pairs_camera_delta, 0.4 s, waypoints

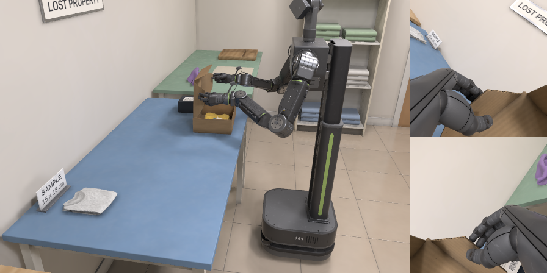R 46 -360 2143, -94 16 -31, -35 -39 85, 9, tips 12 29 105, 20 50 105, 5 50 105, -8 34 56, -18 33 50. L -13 -224 1867, -74 -28 61, 67 -32 67, 21, tips 13 -24 105, 20 -54 106, 5 -61 105, -8 -34 56, -18 -33 50. Base. Camera 821, -1 -91 -42

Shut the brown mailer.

R: position x=-12 y=+0 z=-4 rotation rx=+0.1 ry=+0.7 rz=+0.3 grip=-9 thumb thumb_x=+0 thumb_y=+8 thumb_z=+0 index index_x=+0 index_y=-9 index_z=+0 middle middle_x=+0 middle_y=-8 middle_z=+0 ring ring_x=+0 ring_y=+0 ring_z=-1 little little_x=+1 little_y=+0 little_z=-1 | L: position x=-2 y=-5 z=-9 rotation rx=-0.2 ry=-5.2 rz=-2.7 grip=-12 thumb thumb_x=+0 thumb_y=-8 thumb_z=+0 index index_x=+0 index_y=+11 index_z=+0 middle middle_x=+0 middle_y=+0 middle_z=+0 ring ring_x=+0 ring_y=+0 ring_z=-1 little little_x=+0 little_y=+0 little_z=+0 | base forward=+0 left=+0 turn_left=+0.0
